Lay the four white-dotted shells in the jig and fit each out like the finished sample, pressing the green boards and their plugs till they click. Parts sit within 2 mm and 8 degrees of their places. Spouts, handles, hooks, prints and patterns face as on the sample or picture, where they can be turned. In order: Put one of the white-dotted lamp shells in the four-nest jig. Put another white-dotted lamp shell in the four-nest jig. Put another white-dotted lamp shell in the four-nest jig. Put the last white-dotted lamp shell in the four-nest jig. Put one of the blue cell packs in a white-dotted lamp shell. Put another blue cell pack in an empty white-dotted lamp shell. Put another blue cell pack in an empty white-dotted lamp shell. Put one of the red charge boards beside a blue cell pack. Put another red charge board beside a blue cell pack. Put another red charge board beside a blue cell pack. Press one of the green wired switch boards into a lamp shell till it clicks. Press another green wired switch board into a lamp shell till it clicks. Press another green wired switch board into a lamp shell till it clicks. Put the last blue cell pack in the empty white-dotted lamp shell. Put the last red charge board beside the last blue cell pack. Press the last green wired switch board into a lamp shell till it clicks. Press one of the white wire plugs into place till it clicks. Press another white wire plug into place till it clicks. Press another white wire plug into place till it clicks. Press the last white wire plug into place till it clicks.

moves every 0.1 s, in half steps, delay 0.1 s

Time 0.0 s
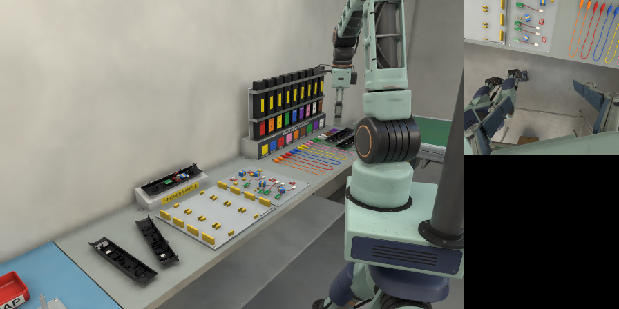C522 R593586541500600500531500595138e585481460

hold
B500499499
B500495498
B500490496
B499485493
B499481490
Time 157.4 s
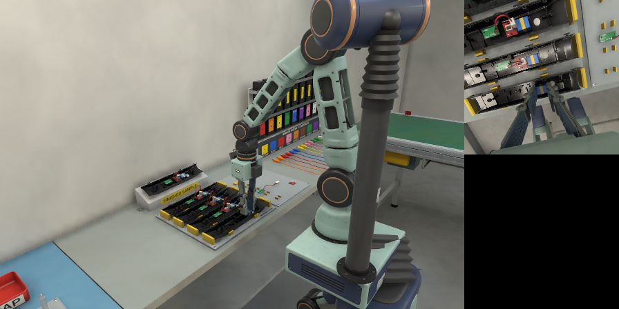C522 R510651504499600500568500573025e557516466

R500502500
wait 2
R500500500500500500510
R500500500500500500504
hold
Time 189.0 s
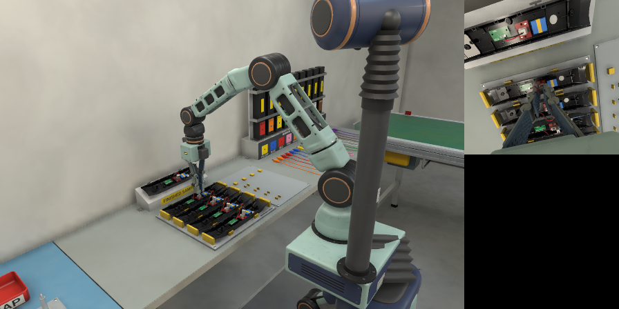C522 R465646535500600500568500574010e526534486

R502510501
R501510503
hold
hold
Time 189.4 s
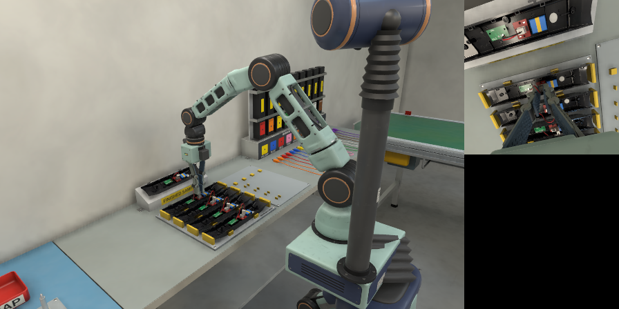C522 R466647535500600499568501574010e526535487

R498510499
R498514499
R500518500
R500518500
R500514500
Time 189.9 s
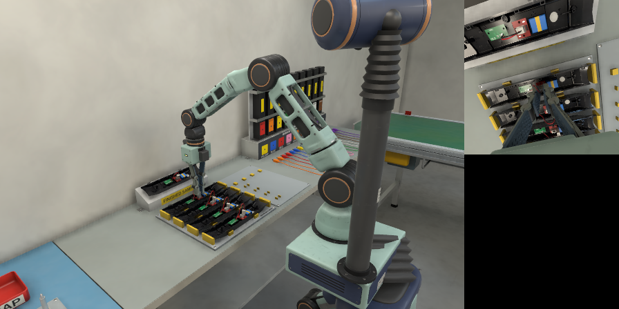C522 R466648535499600499568501574010e525535488

R500516500
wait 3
R500510500
R500504500
R500502500
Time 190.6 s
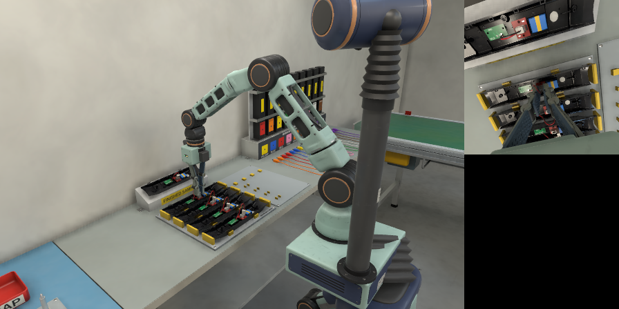C522 R465648535499600499568501574010e525535488

R500500500500500500510
R500500500500500500505
hold
hold
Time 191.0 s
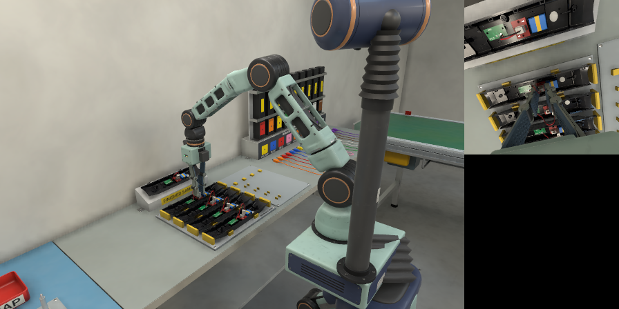C522 R466648535500600499568501574015e525535488

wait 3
R505494496
R509486491
R513468489
R513456489
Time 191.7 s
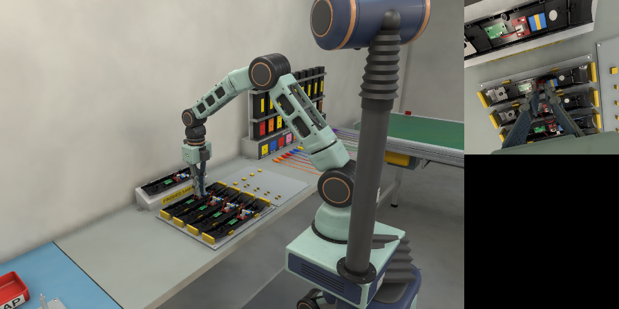C522 R467645534499600499568501574015e528533486

R508454493
R501464498500492500500
R499480502500454500500
R500494500500414500500
